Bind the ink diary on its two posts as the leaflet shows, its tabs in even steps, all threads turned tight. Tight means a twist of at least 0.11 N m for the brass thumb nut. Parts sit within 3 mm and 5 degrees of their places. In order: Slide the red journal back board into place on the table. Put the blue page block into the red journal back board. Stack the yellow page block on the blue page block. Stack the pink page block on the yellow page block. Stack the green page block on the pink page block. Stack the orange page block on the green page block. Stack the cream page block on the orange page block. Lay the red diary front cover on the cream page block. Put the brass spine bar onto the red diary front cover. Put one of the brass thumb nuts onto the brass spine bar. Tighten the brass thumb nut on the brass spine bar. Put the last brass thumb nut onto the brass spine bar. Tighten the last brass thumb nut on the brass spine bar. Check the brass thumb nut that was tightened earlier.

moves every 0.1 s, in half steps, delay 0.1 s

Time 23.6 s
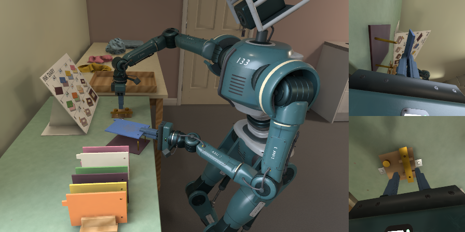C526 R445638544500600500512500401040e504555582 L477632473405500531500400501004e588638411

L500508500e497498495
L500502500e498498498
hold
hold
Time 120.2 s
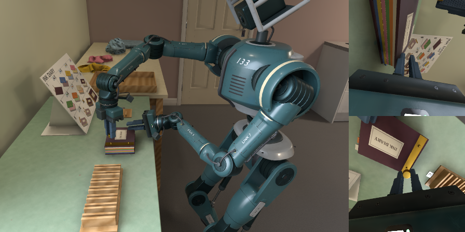C526 R450632462500600500574500432019e485556524 L460638492404525513476403504012e557631425

hold
hold
R498502502
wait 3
R500502502
R500506502
R498510500
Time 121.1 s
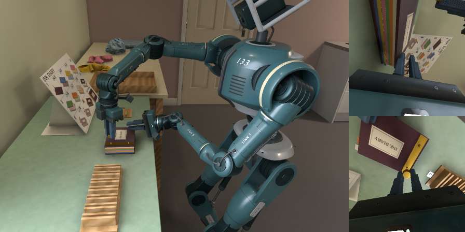C526 R450632462500600500573500432019e485556525 L460638492404525513476403504012e557631425

R498512500
R500512500
R500512502
R498512500
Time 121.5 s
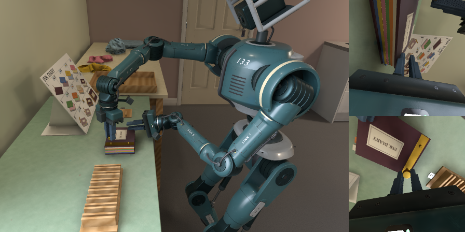C526 R450635462500600500574500432019e485557524 L460638492404525513476403504012e557631425

R498512500
R500512500
R500512500
R500512500
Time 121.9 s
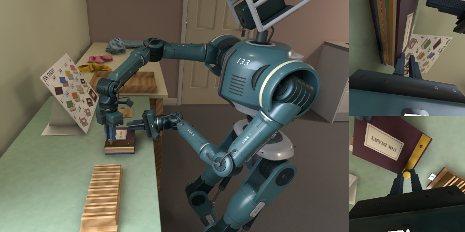C526 R450637462500600500574500432019e485558524 L460638492404525513476403504012e557631425

R498512500
R498512500
R498514500
R498516502
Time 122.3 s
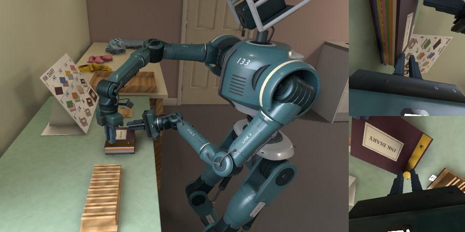C526 R450638462500600500573500432019e485560524 L460638492404525513476403504012e556630425

R498502500 L498502500500500500500
hold
hold
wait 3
R500496502
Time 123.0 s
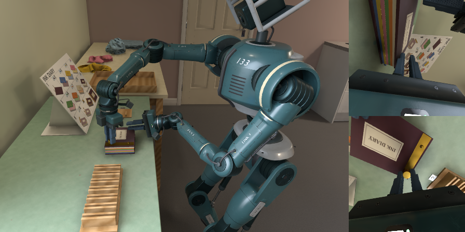C526 R449638462500600500574500432019e485560524 L460638492404524513476403504012e557631425

R500488502
R500478502
R500472500
R500476500
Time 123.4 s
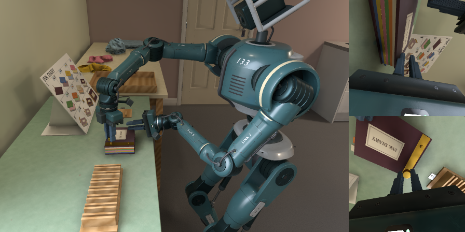C526 R449635462500600500574500432019e485558524 L460638492404524513476403504012e557631425

R500484500
R500492500
hold
hold
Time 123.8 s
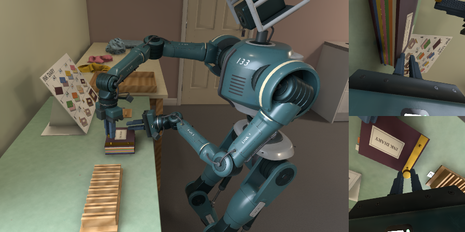C526 R449632462500600500573500432019e485556525 L460638492404524513476403504012e557631425

hold
hold
hold
R502502498
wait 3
R498502500
R498506500
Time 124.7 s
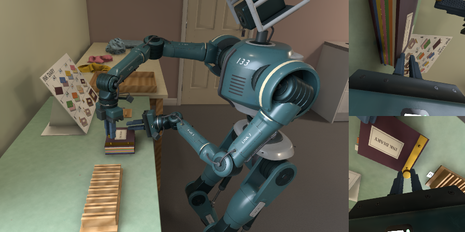C526 R450632462500600500574500432019e485556525 L460638492404524513476403504012e557631425

R500508500
R500510500
R500512500
R500512500
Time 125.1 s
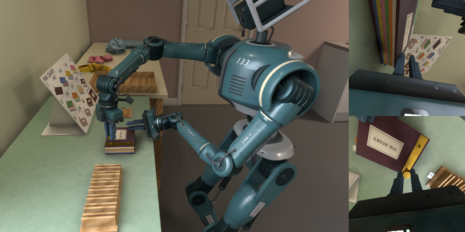C526 R450634462500600500574500432019e485557524 L460638492404524513476403504012e557631425

R500512500
R498512500
R498512500
R500512500
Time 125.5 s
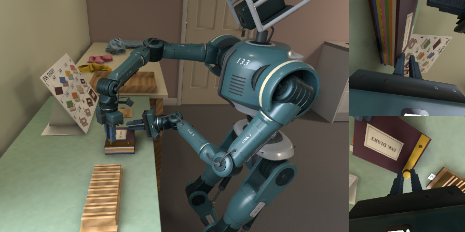C526 R450637462500600500573500432019e485559524 L460638492404524513476403504012e557631425

R500512500
R500512500
R500510500
R500510500
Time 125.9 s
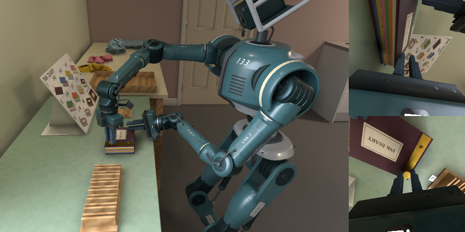C526 R450639462500600500574500432019e485560524 L460638492404524513476403504012e557631425

R500508502
hold
hold
L500508500
R500504502500508500500 L500510500
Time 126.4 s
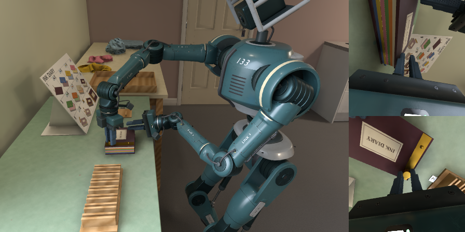C526 R450640462500600500574500432019e485561524 L460638492404524513476403504012e557631425

R500506502500546500500
R500506502500586500500 L498510500
R500506500500608500500
R500506500498612500500e501490496
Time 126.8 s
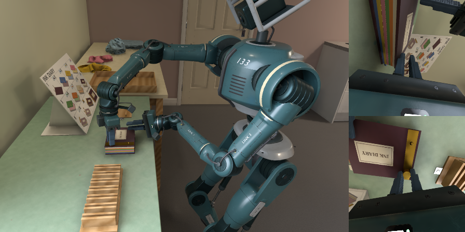C526 R450640462500600500529501404019e485560523 L460638492404523513477403504012e557631425

R500506500498612500500
R500506500498612500500
R500504500498610500500
R500504500498612500500
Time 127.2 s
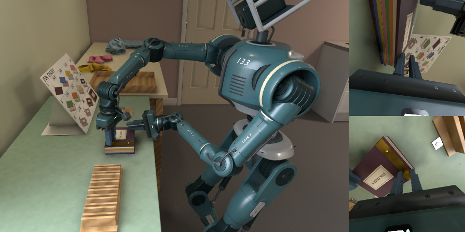C526 R450640462500600500459500409019e485558523 L460638492404523513477403504011e557630425

R500504500498612500500e501488494
R500504500498612500500
R500504500498612500500
R500504500498610500500
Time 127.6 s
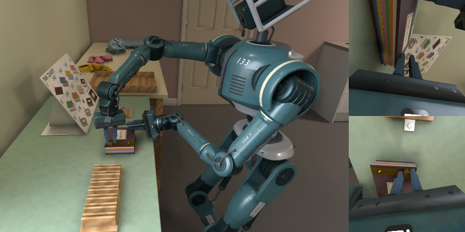C526 R450640462500600500402500479019e485556521 L460638492404523513477403504011e557630425

R500504500498610500500
R500504500498610500500
R498504500498612500500e503484492
R500504500500612500500
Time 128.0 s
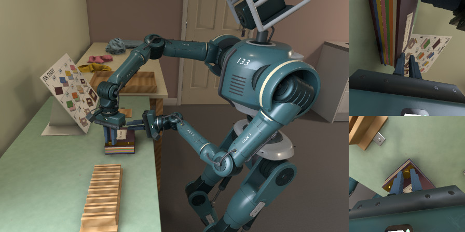C526 R450640462500600500412500548019e486555521 L460638492404523513477403504012e557630425

R500504500500610500500
R498504500498610500500e498506500
R498504500498612500500
R498504500498612500500
